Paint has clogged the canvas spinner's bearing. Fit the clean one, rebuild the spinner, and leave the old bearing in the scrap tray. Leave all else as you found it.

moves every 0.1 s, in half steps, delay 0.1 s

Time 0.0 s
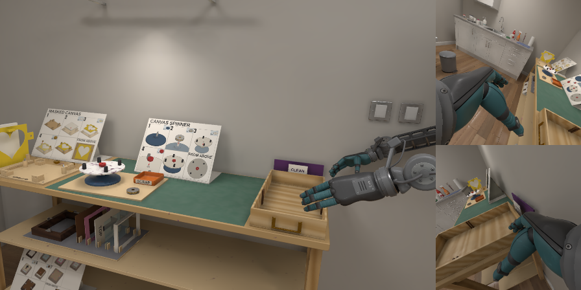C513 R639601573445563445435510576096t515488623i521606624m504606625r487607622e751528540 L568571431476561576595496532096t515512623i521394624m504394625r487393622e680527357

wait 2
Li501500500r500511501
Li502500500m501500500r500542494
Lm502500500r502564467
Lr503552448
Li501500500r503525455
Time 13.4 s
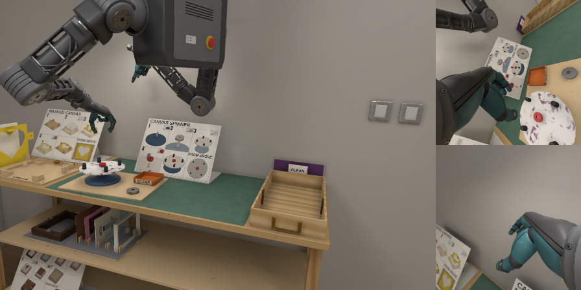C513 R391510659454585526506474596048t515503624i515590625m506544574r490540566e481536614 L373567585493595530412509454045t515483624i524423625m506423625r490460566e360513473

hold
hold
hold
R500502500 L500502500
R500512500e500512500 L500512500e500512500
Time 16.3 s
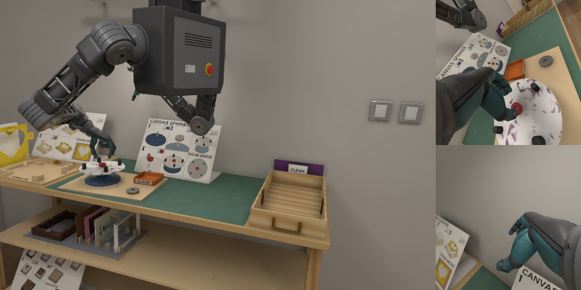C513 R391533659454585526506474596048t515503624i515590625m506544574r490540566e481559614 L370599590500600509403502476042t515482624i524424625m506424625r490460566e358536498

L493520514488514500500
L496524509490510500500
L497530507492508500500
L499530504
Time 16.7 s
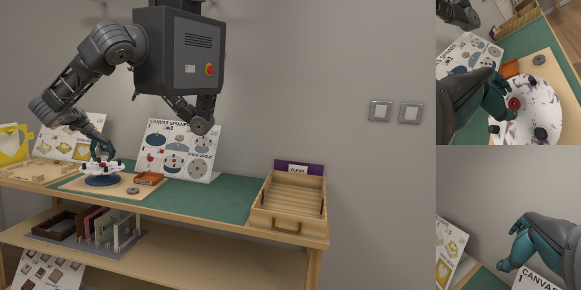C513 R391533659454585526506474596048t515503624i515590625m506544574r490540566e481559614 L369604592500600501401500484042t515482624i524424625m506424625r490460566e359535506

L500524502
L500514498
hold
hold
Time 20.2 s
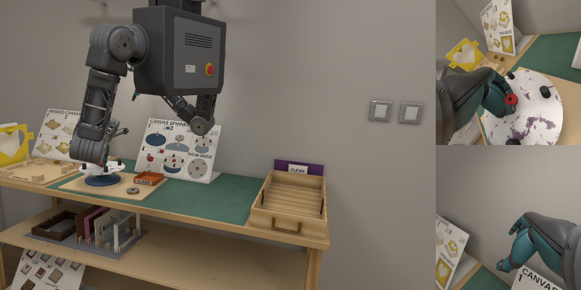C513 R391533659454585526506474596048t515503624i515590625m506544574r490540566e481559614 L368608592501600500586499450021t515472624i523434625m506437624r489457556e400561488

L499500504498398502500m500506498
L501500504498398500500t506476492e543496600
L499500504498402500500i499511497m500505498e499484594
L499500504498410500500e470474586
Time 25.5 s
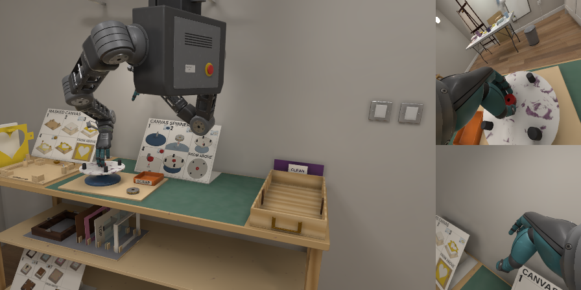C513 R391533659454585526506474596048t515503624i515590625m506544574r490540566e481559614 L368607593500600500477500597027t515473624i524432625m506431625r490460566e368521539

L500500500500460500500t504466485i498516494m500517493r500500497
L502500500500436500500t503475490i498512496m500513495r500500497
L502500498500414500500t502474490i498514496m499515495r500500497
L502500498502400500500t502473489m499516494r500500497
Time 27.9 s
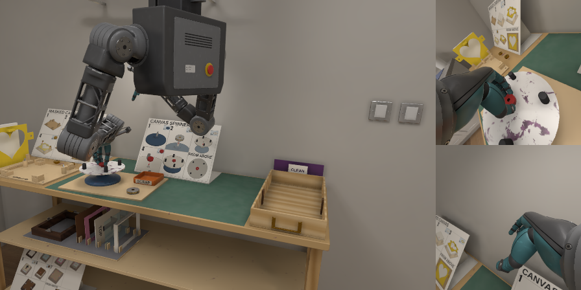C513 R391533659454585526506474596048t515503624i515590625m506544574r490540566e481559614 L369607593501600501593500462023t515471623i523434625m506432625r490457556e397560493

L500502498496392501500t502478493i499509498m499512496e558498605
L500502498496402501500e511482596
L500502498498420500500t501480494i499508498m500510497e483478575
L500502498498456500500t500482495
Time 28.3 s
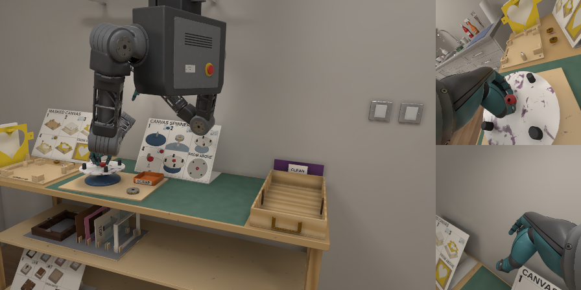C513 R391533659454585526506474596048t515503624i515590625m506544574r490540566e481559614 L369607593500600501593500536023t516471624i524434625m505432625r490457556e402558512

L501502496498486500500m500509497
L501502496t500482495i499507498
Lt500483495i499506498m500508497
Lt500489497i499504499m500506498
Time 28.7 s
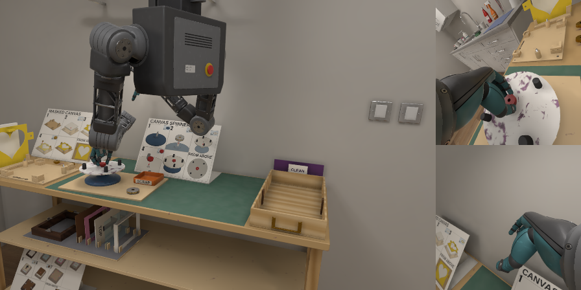C513 R391533659454585526506474596048t515503624i515590625m506544574r490540566e481559614 L369607593500600500588500548023t516471624i524434625m506432625r490457556e402557514

L500502498500504500500t500497500i500501500m500501500e487498497
Lt500502500i500499500m500499500e480496494
L499500496500504500500t500504500i500497500m500497500
L502502498498510498500t500507500i500493500m500493500r500500501e482500489
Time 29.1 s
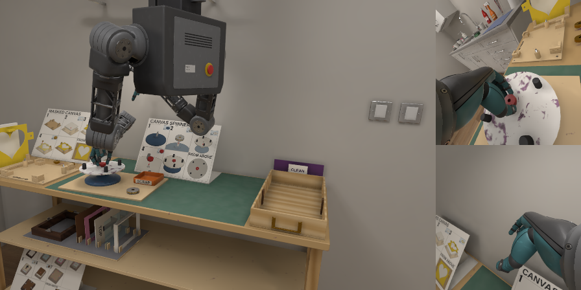C513 R391533659454585526506474596048t515503624i515590625m506544574r490540566e481559614 L368607593500600500589500546026t516474625i524433625m506431625r490457556e400557514

L502502498498528500500t499510500i499490500m500492500r500501505
L500498500500548500500t499507500i500494500m500495500r500503506
L502498500500570500500m500499500r500503507
L502500502500588500500r500501505
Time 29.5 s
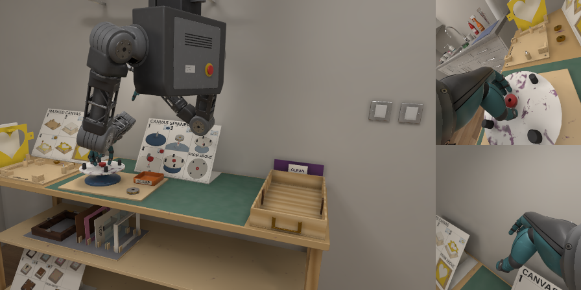C513 R391533659454585526506474596048t515503624i515590625m506544574r490540566e481559614 L369607593500600500598500522043t515482624i524424625m506424625r490459561e395557508

L500500500500600500500r500500504
L500500500500608498500
L502498500502612498500
L502498500502614498500e414446430
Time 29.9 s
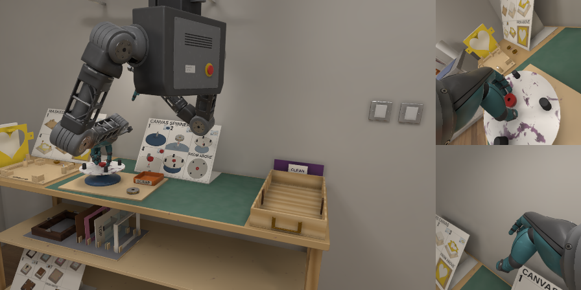C513 R391533659454585526506474596048t515503624i515590625m506544574r490540566e481559614 L369607592500600499586500449043t515483624i524424625m506424625r490460565e383555491

L502498500502612500500
L498498500502608500500
L500498502502598498500
L498498502500588498500
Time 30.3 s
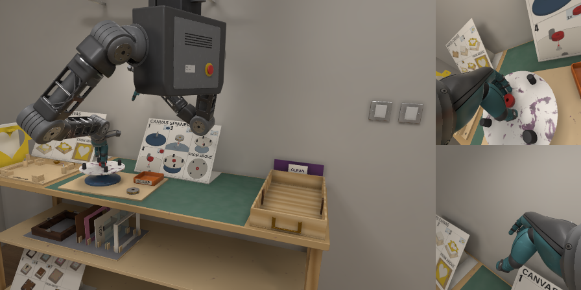C513 R391533659454585526506474596048t515503624i515590625m506544574r490540566e481559614 L370607592499600499515499401043t515483624i524424625m506424625r490460566e361539481

L498498502500582498500
L496498501502576498500
L494498501502572498500
L496500503500572498500
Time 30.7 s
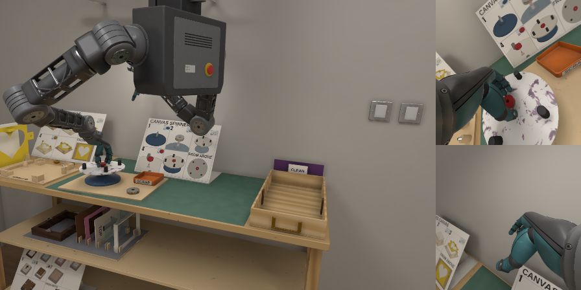C513 R391533659454585526506474596048t515503624i515590625m506544574r490540566e481559614 L369608592499600500465499406043t515483624i524424625m506424625r490460566e352529485

L497498505500576500500
L498498502500580500500
L498498502500588498500
L498500502500602498500
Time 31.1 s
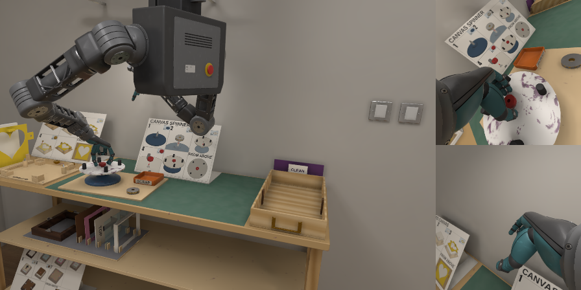C513 R391533659454585526506474596048t515503624i515590625m506544574r490540566e481559614 L369607592499600500420499440043t515483624i524424625m506424625r490460566e351526496

L499500504500610500500e520486610
L496500503498612502500
L496500501498612502500
L498500500498612502500
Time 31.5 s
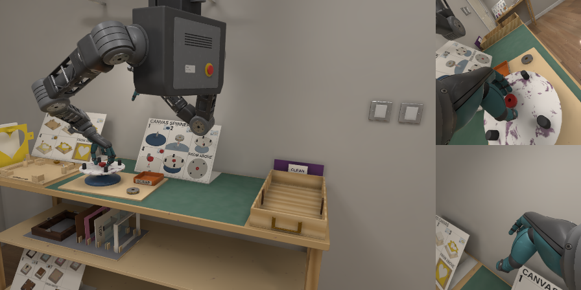C513 R390533659454585526506474596048t515503624i515590625m506544574r490540566e481559614 L368607592500600501401500516043t515483624i524424625m506424625r490460566e355525517

L498500502498612502500e548476594
L496500503498612502500
L496500501498606502500e538496547
L498500498498594502500
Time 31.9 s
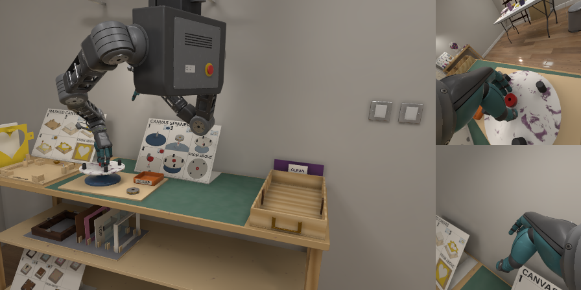C513 R391533659454585526506474596048t515503624i515590625m506544574r490540566e481559614 L368607593501600500452500588043t515483624i524424625m506424625r490460566e366521538

L498500500499566504500e514504509
L496500503501530504500
hold
hold
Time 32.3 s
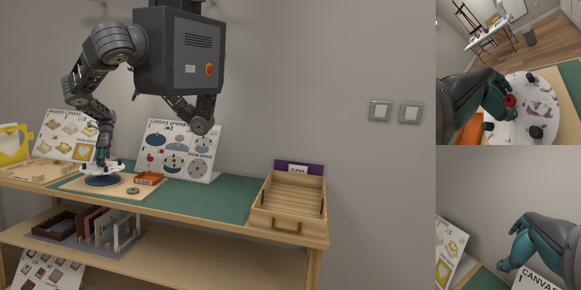C513 R391533659454585526506474596048t515503624i515590625m506544574r490540566e481559614 L368607593500600500480500598043t515483624i524424625m506424625r490460566e368521539

Lt500499500i499501500m500501500
L502500500t500488500i499511500m500511500
L502502500500498500500t501489499i499505500m500505499
L502502500500496500500t500497500i500503500m500504500
L502500500500494500500t500497500i500504500m500501500
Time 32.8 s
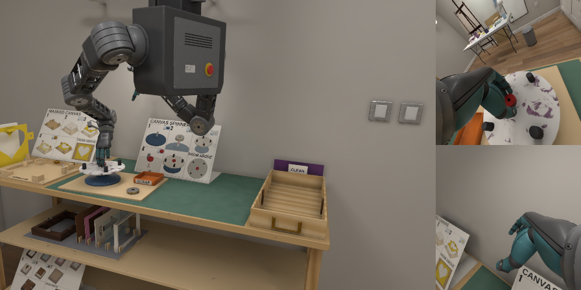C513 R391533659454585526506474596048t515503624i515590625m506544574r490540566e481559614 L368607593500600500480500598028t515475624i523431625m506431625r490460566e368521539

Lt501487497i500508499m500508498r500500499
L500500500500494500500t503470489i498516495m500515494r500500497
L500500500500478500500t505460481i498520493m499520491
L500500500500458500500t504466485i498517494m499517493r500500497
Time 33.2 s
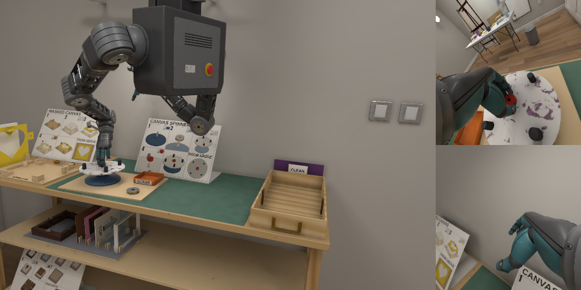C513 R391533659454585526506474596048t515503624i515590625m506544574r490540566e481559614 L368607593500600500476500597023t516472624i524434625m506433625r490460565e368522539

L500498500500434500500t503469487i498516495r500500497
L502498498500416500500t502473490i497514496m500515495
L502500498500402500500t502477492i498511497m500512496r500500497
L502500500500392500500t501481494i498509498m500510497r500499497e463520426
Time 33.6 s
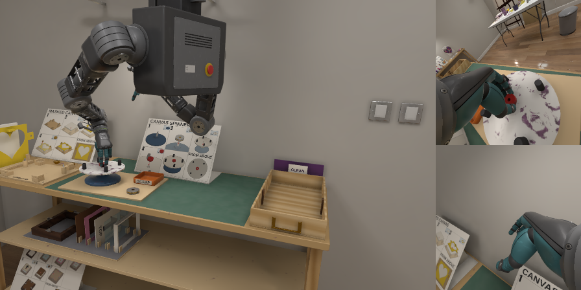C513 R390533659454585526506474596048t515503624i515590625m506544574r490540566e481559614 L368607593499600500429500570022t516471624i524435625m506434625r490460560e364526531

L502500500502390500500t501486496i499507498m500508498
L502500500502390500500t500489497i499505499m500506498r500499498
L502500500502388498500t500491498i499504499m500505499r500499498e473526387
L502500500502388498500t500492498i499503499m500504498
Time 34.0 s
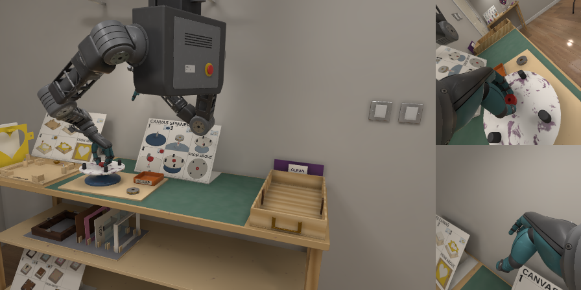C513 R391533659454585526506474596048t515503624i515590625m506544574r490540566e481559614 L368607592499600499400499496024t515473624i524434625m507434625r490459557e357531510

L502500500502392500500r500499499
L502500500502394500500t501489497i499504499m499505498r500499499
L502498502502404500500t502486496m499506498
L502498502502414500500t503483495i499507498m499508497
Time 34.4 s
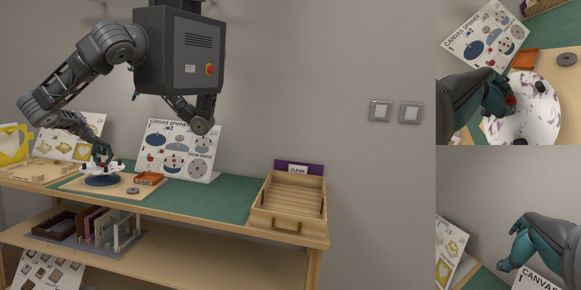C513 R391533659454585526506474596048t515503624i515590625m506544574r490540566e481559614 L368607592499600499433499426024t514473624i524434625m506433625r490457556e356534490

L502498502502420500500t503482495m500509497e520522449
L502498502502420500500t503481495i499508498m500510497
L502498502500418500500i499508498
L502498502500414500500
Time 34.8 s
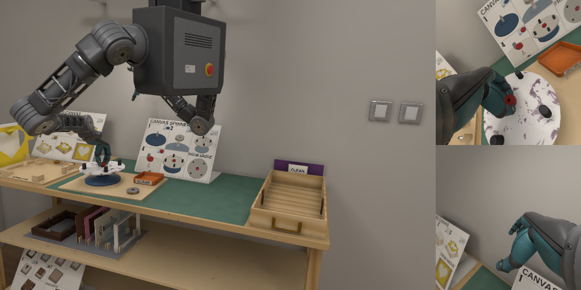C513 R391533659454585526506474596048t515503624i515590625m506544574r490540566e481559614 L369607592500600500479500402023t515472624i524435625m506433625r490457555e360538482

L502500502500404500500t503484496m500510497
L500500502500394500500t503487496i499506498m500508497
L500500502500390502500t503489497i499505498m500507497
L500500502500388502500t502491498i499504499m500506498
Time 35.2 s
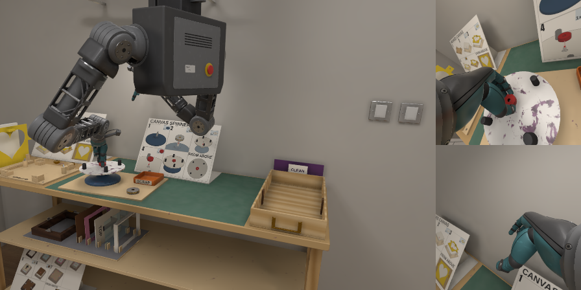C513 R391533659454585526506474596048t515503624i515590625m506544574r490540566e481559614 L369607592501600500546500411023t515472624i524435625m506433626r490457555e376551480

L500500500498386500500e597542576
L500500500498386500500t502487497i499506499m500507498
L498500500498388500500
L500500500496392501500t502488497i499505499e554496605
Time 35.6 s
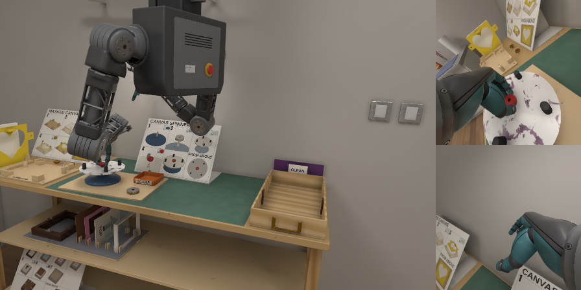C513 R391533659454585526506474596048t515503624i515590625m506544574r490540566e481559614 L369607593501600501597499474024t516473624i524435625m507434625r490457555e397560494

L500500500496402501500t501489497i499504499m499506498e507480596
L500500500496422501500t501490497m499505498e482478573
L502500498496458501500t501491498i499503499
Lt502490498
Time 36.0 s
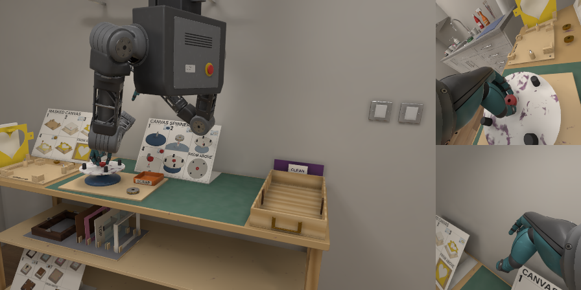C513 R391533659454585526506474596048t515503624i515590625m506544574r490540566e481559614 L368607593500600501589500546024t515473624i524435625m506434625r490457555e402558513

Lt502489498
Lt501487497i499504499
Lt500492498i500503499m500503499
L500500500500502500500t500499500i500501500m500501500e487496498
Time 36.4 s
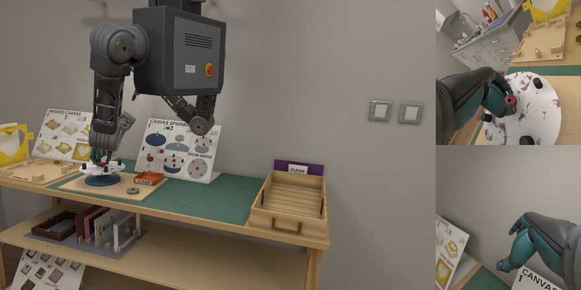C513 R391533659454585526506474596048t515503624i515590625m506544574r490540566e481559614 L369607593500600500588500547024t516473625i523434625m506434625r490457555e402557514

L500500500500504500500t500502500i500498500m500498500e481496496
L500500500500504500500t500505500i500496500m500497500e481496496
L502500500500510500500t500508500i500492500m500492500r500501502e482498489
L500500500500526500500t499508500i500491500m500492500r500501505
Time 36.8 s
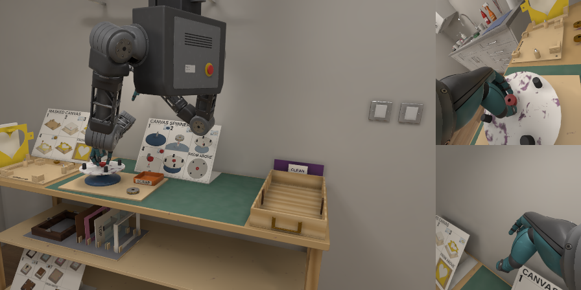C513 R391533659454585526506474596048t515503624i515590625m506544574r490540566e481559614 L369607593500600500589500545028t516475625i524432625m506432625r490457555e399557513

L500500498500548500500t499505500i500494500r500501506
L500500498500572500500r500501505
L502500500500590498500r500501505
L502500500500602500500r500501504
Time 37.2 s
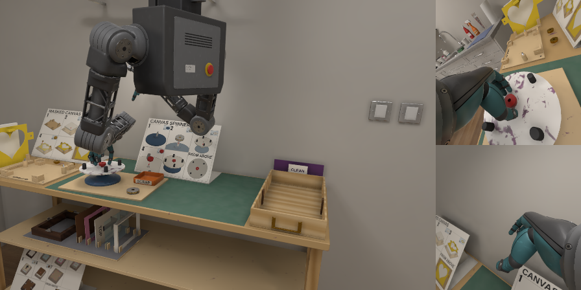C513 R391533659454585526506474596048t515503624i515590625m506544574r490540566e481559614 L369607593500600500599500513043t515482625i524424625m506424625r490459561e393557504

L500500500500610500500r500501503
L500500498500612500500r500500502
L500498500500612500500
L500498502500612498500e409434453
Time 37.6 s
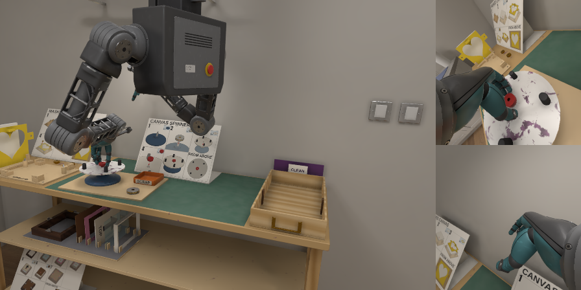C513 R391533659454585526506474596048t515503624i515590625m506544574r490540566e481559614 L369607592499600499579500439044t515483625i524424625m506424625r490460565e378552486

L500498502502608498500
L496496501502596498500
L498498500502586498500
L496498501500580498500
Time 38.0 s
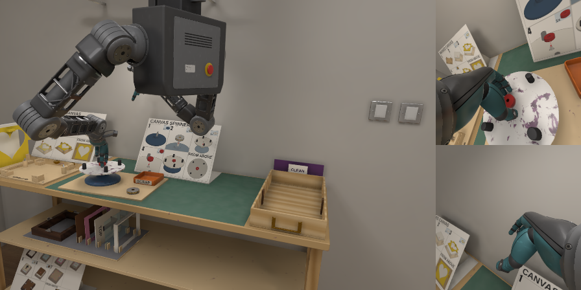C513 R390533659454585526506474596048t515503624i515590625m506544574r490540566e481559614 L369607592499600499513499401044t515483625i524424625m506424625r490460566e361538481

L494498501500576498500
L495498503500572498500
L496500503500574498500
L498500502500578498500
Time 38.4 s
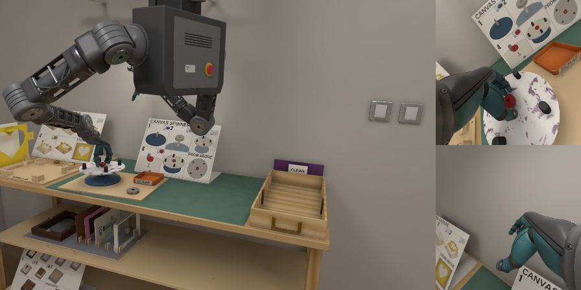C513 R391533659454585526506474596048t515503624i515590625m506544574r490540566e481559614 L369607592499600499452499412044t515483625i524424625m506424625r490460566e350526490

L498498502500582498500
L499498504500594500500
L500500502500604500500
L500498502500610500500
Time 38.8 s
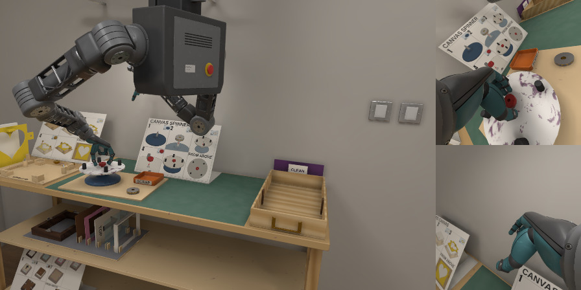C513 R391533659454585526506474596048t515503624i515590625m506544574r490540566e481559614 L368607592499600500413499451044t515483625i524424625m506424625r490460566e351526501

L498500502498612500500e530480616
L498500502498612500500
L496500503498612502500
L498500500498614502500
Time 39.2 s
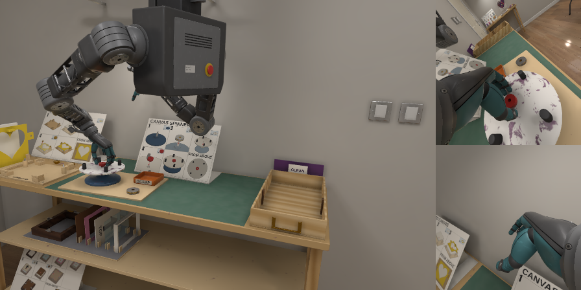C513 R391533659454585526506474596048t515503624i515590625m506544574r490540566e481559614 L368607593501600501408501540044t515483625i524424625m506424625r490460566e360523529

L498500500498612502500
L498500500499604504500
L498500500499590504500e522496526
L498500500498558502500
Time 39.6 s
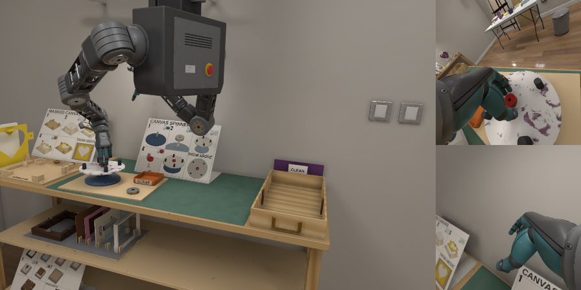C513 R391533659454585526506474596048t515503624i515590625m506544574r490540566e481559614 L368607593501600500456500590044t515483625i524424625m506424625r490460566e366520538

L500500500498524502500
hold
L500500500500500500500
hold
